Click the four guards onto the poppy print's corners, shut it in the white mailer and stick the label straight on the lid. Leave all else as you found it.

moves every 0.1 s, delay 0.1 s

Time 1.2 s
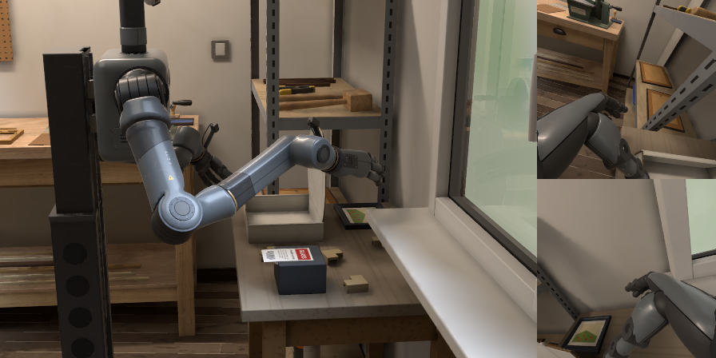C516 R553616680508554584600497492096t517487622i529606624m506607625r482607621e450618596 L470650774573568507536470412096t517513622i529394624m506393625r482393621e357608760

hold
Rm500498500
Rm500481499r501490501
Rm500456486r504458495
Ri500499500m500445464r505437468
Rm500458457r504448448
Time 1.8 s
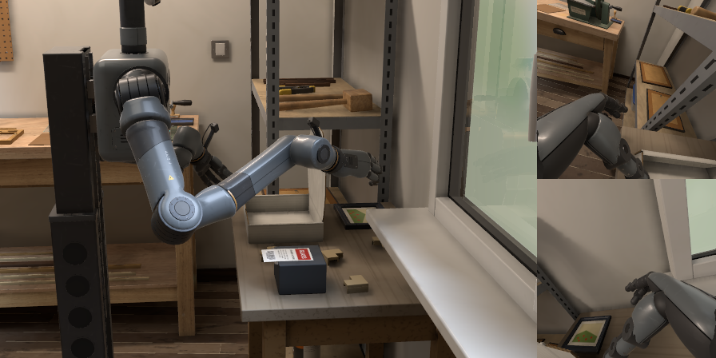C516 R553616680508554584600497492080t517487622i529606624m506563610r486564614e450618596 L470650774573568507536470412096t517513622i529394624m506393625r482393621e357608760

Rm500481469r501477454
Rr500496476
Rm500499494
Rm500500495r500500497
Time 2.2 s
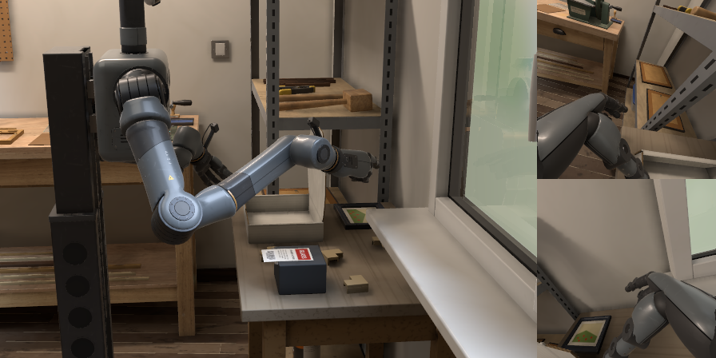C516 R553616680508554584600497492071t517487622i529605624m506544578r487540568e450618596 L470650774573568507536470412096t517513622i529394624m506393625r482393621e357608760

R500497500 L500497500
R500491500e500491500 L500491500e500491500
R500483500e499482500 L500484500e500482500
R500477500e500478500 L500478500e500478500
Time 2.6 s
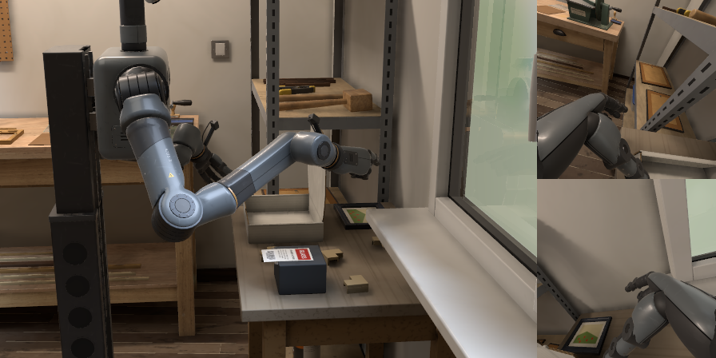C516 R553613680508554584600497492071t517487622i529605624m506544575r487540567e451616596 L470647774573568507536470412096t517513622i529394624m506393625r482393621e357606759

R499474500e502478500 L500473500e500479499
R500475500e501479499 L500475500e500479499
R500479500e500479500 L500479500e500479500
R500481500e500479500 L500480500e500479500
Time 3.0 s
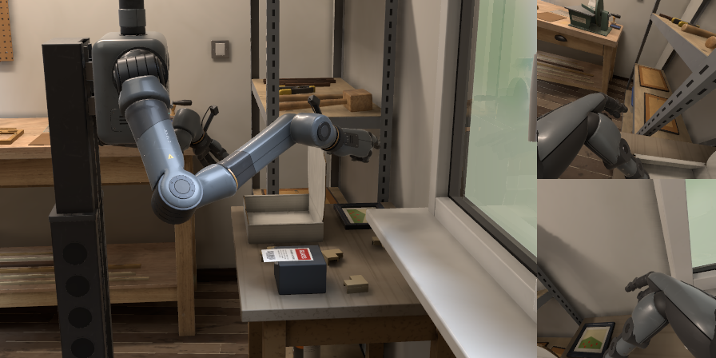C516 R553602679508554584600497492071t517487622i529605624m506544575r487540567e451606596 L470636774573568506536470412096t517513622i529394624m506393625r482393621e357597759

R500480501e500479500 L500480500e500479500
R500483500e499480500 L500483500e500479501
R500490500e498485501 L500490500e500484501
hold
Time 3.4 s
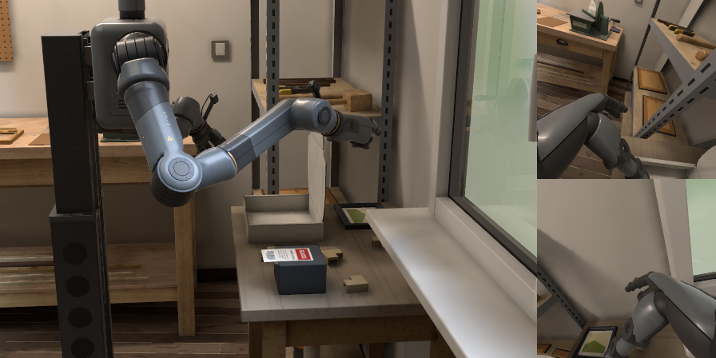C516 R553594680508554584600497492071t517487622i529605624m506544575r487540567e450596596 L470628774573568507536470412096t517513622i529394624m506393625r482393621e357586759

R500500500
hold
hold
hold
R496502489498503502500t500505502i499490502
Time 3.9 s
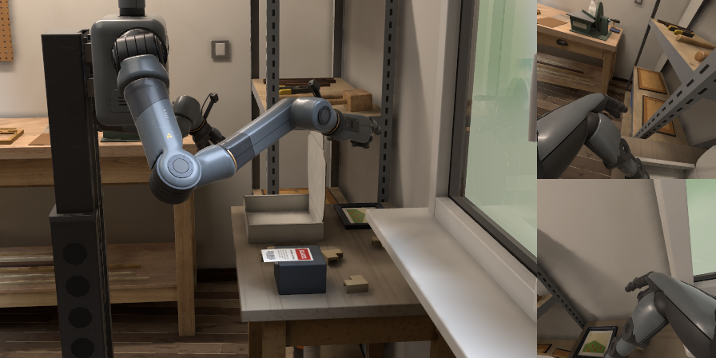C516 R553594680508554584600497492071t517487622i529605624m506544575r487540567e450596596 L470628774573568507536470412096t517513622i529394624m506393625r482393621e357586759

R491506476496507504500t500511502i498484502
R485510462494512506500i499485501
R482512452493515507500t500510500i499490499
R480514448491516506500t500510500i500497500
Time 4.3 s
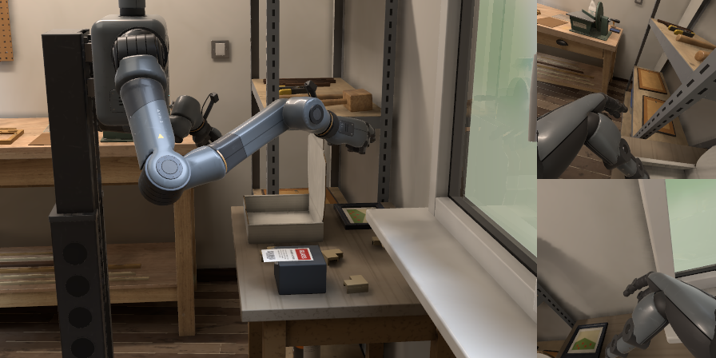C516 R548597667515560578598504478053t517497624i527589625m506544575r487540567e439596592 L470628774573568507536470412096t517513622i529394624m506393625r482393621e357586759

R478515447490516505500t500503500i500497500
R477515447489516503500t500513500i499486499m500500498r500500498
R477515447489516501500t500503500i500499500m500500501r500500501
R476515447490516501500t500510500i499494500m500500499r500500499
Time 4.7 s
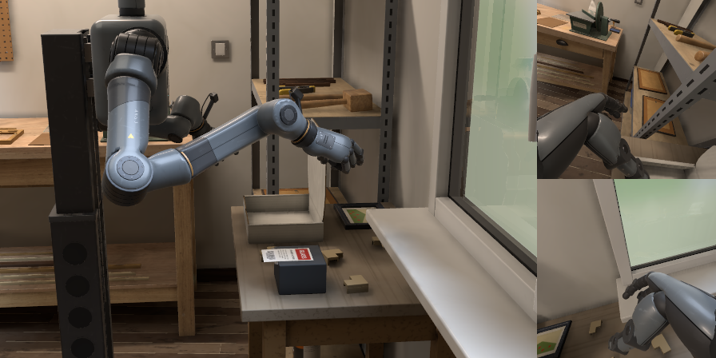C516 R539604643529572563589504455037t517508624i526579625m506544574r487540566e420594589 L470628774573568507536470412096t517513622i529394624m506393625r482393621e357586759

R475515448491515501500t500497499i501507500m500500501r500500501
R475515447492513501500t500497500
R474515447494511501500e458486503
R474515447495510501500t500498500e461483503
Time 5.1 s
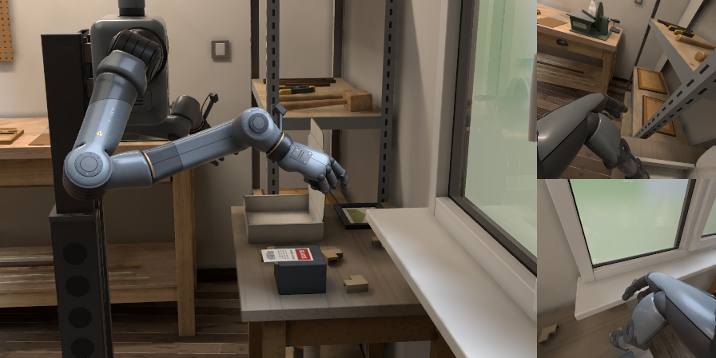C516 R529610622539579548579499438039t517509624i527583625m506544575r487540566e406592591 L470628774573568507536470412096t517513622i529394624m506393625r482393621e357586759

R474515447496509502500i500501500
R473514447497508503500
R473513448497507503500
R472511448497507504500
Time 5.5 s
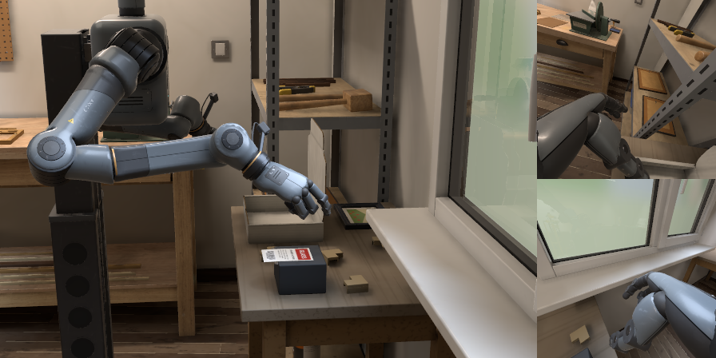C516 R515617595542583537569497427041t517507624i527586625m506544575r487540567e386582593 L470628774573568507536470412096t517513622i529394624m506393625r482393621e357586759

R471510448497508505500e480478498
R471508448497508506500
R470507448497507508500
R470505449497507509500e491494505
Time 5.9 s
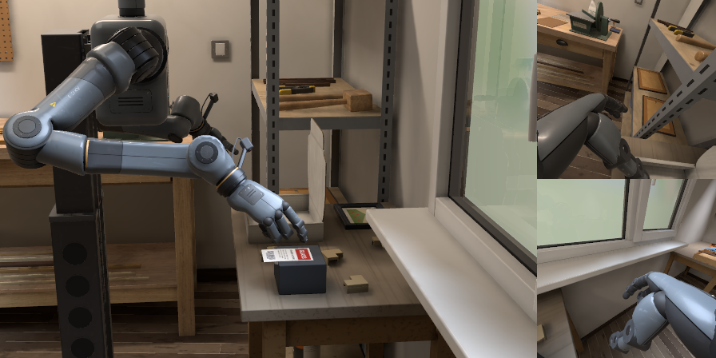C516 R502621572538588529560500420042t517507624i527586625m506544575r487540567e379571591 L470628774573568507536470412096t517513622i529394624m506393625r482393621e357586759

R470503450497507509500e495514515
R471502453497507509500e500521516
R473502458497506509500e503514509
R479501468497505508500e502504501
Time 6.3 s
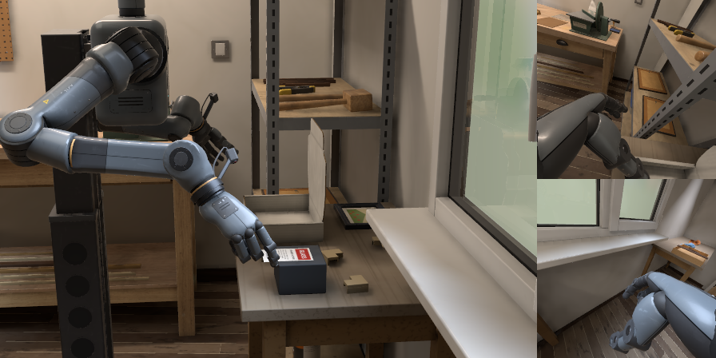C516 R488623550529593522551504414042t517507624i527586625m506544575r487540567e378577597 L470628774573568507536470412096t517513622i529394624m506393625r482393621e357586759

R486500478498503506500e502502499
R493500489e502503501
hold
hold
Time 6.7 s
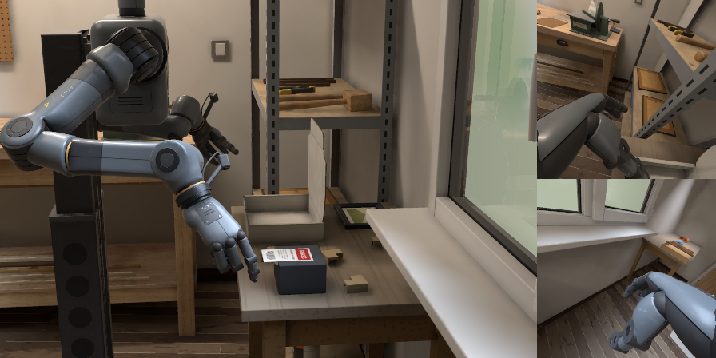C516 R482623542523595519548506412042t517507624i527586625m506544575r487540567e379578597 L470628774573568507536470412096t517513622i529394624m506393625r482393621e357586759

hold
hold
hold
B500500502
B500500509
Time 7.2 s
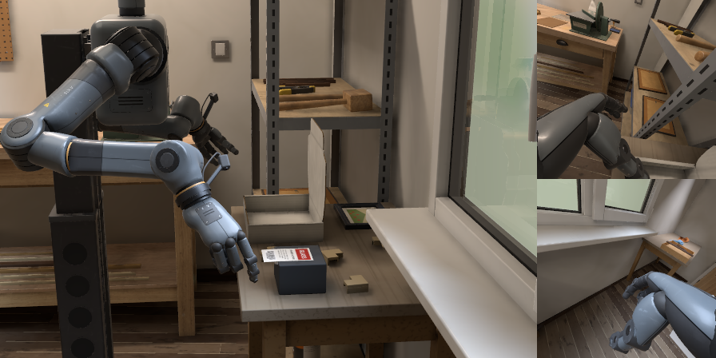C516 R482623542523595519548506412042t517507624i527586625m506544575r487540567e379578597 L470628774573568507536470412096t517513622i529394624m506393625r482393621e357586759

B501500519
B501500529
L500500501 B501500538
R501500501 L499500501 B502500546
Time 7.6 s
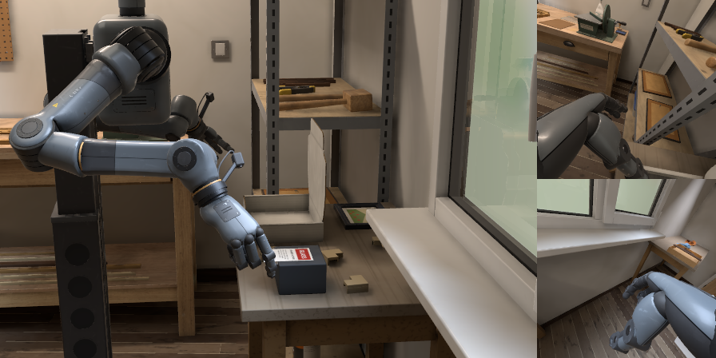C516 R494623549522595521555506417042t517507624i527586625m506544575r487540567e387578595 L463628779572568512543470415096t517513622i529394624m506393625r482393621e352586756

R501499501 B502500554
B502500560
B503500566
B503500571
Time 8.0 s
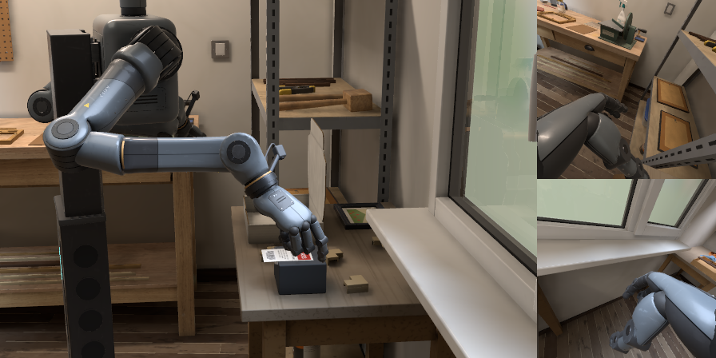C516 R516623565518595524567506426042t517507624i527586625m506544575r487540567e400578594 L450628787569568523555470422096t517513622i529394624m506393625r482393621e344585748

R501500501 B503500576
B503500579
B503500580
B503500581
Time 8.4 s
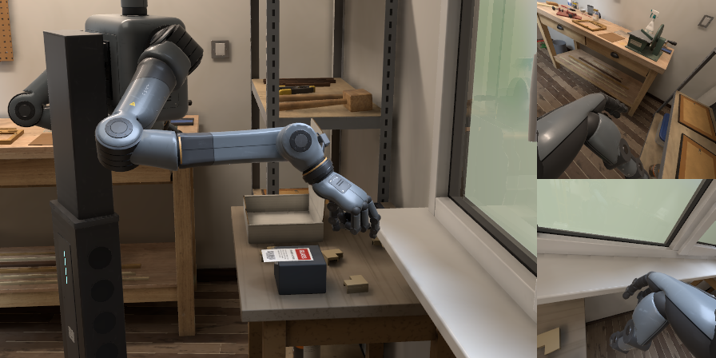C516 R547623599511595527584506446042t517507624i527586625m506544575r487540567e430578597 L425628796561568540574470439096t517513622i529394624m506393625r482393621e333585730

L499500500 B503500580
R500500500 B503500578
B503500575
B502500571
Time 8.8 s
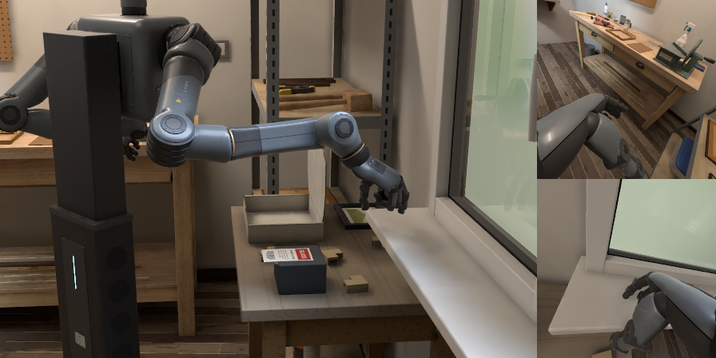C516 R566623636504596529594506467042t517507624i527586625m506544575r487540567e453578606 L401628798550568554586470459096t517513622i529394624m506393625r482393621e327585712

B502500566
L500500500 B502500559
B502500551
R500500499 B502500543
